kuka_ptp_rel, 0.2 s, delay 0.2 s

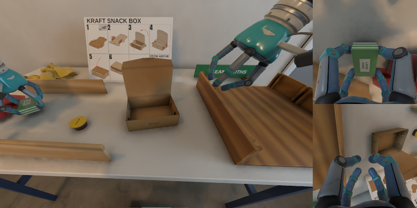R joints 42 51 -38 119 77 -82 14, 405 -161 941, 8 44 -90, 64 67 38, 26, tips 0 -20 124, 20 0 123, 0 20 123, -20 0 123. L joints 33 69 -43 97 65 -79 26, 446 452 829, 10 9 -99, -99 10 -9, 61, tips 0 37 122, 37 0 122, 0 -37 122, -37 0 122. Torso joints 466. Base. Head 0 40. Camera 162 1 1068, 76 0 -65, 0 -100 0

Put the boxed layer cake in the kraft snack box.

R: GRIP(26.6)
L: PTP_REL {A1 -3.45, A2 0.57, A3 -0.05, A4 13.61, A5 -9.84, A6 2.46, A7 9.48}
L: GRIP(46.0)
L: SET_index({index_x -0.1, index_y -1.0, index_z -0.5})
L: SET_middle({middle_x 0.0, middle_y 1.0, middle_z 0.2})
L: SET_ring({ring_x 0.5, ring_y -1.0, ring_z -0.1})
